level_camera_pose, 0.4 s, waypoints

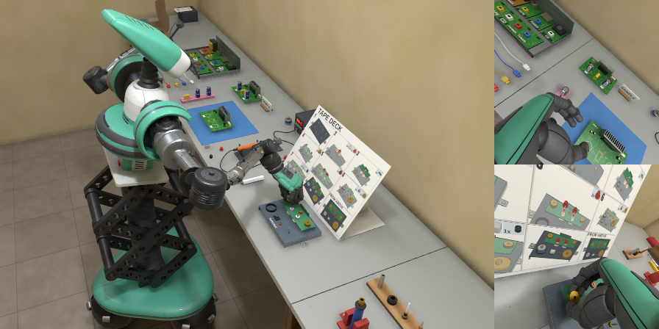R 169 1051 1215, -1 100 0, 92 0 -38, 13, tips 15 31 124, 23 58 125, 6 59 125, -10 40 64, -21 39 57. L -229 897 1925, 59 61 -53, -21 -51 -83, 32, tips 15 -24 124, 24 -70 125, 6 -70 125, -10 -40 66, -21 -39 60. Base. Camera 1096, 1 60 80, 100 -2 0
R542763554499600500592500462013t500500500i500500500m500500500r500500500l500500500 L443724731559561447479449417032t500500500i500500500m500500500r500500500l500500500 B500500500

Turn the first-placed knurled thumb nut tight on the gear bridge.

R543763553499600500583501444000t503529488i498487495m499485493r500500495l500500497 L443724731559561448480449417032t500501500m500501500r500500499
